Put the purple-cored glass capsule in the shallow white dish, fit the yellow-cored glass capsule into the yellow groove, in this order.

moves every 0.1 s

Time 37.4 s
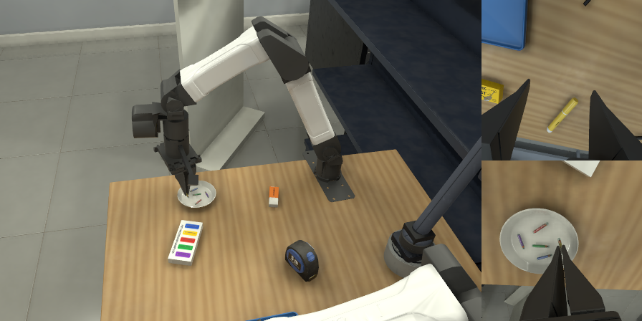C540 R467693446488599501410490457003 L512674305500600501525501403075

hold
hold
R501494492501492500500
R503493483502483498500
R503491471503476498500
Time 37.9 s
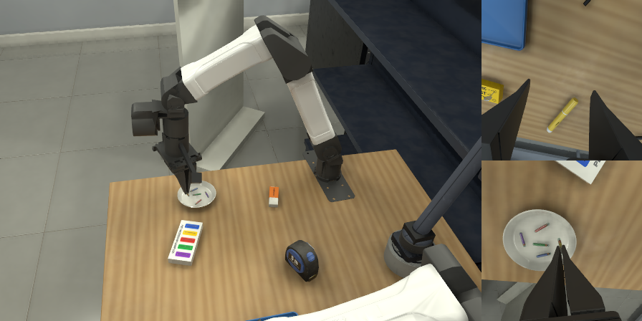C540 R468691445487599501413490451003 L512674305500600501525501403075

R503493462503472498500
R505497458503470498500
R507500458503468498500
R507503459503468498500
R506504461502469498500
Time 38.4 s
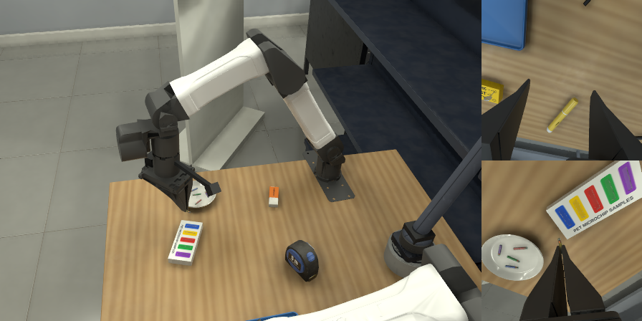C540 R469688424488599498450493414003 L512674305500600501525501403075

R505507467502472498500
R506509476502477498500
R506509485501485498500
R505506493501492498500
R504504497
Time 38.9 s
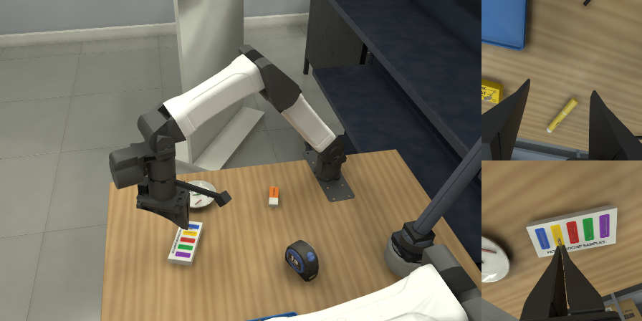C540 R471690414490599497479495402003 L512674305500600501525501403075

hold
R502504498
hold
hold
R502507500501499498500
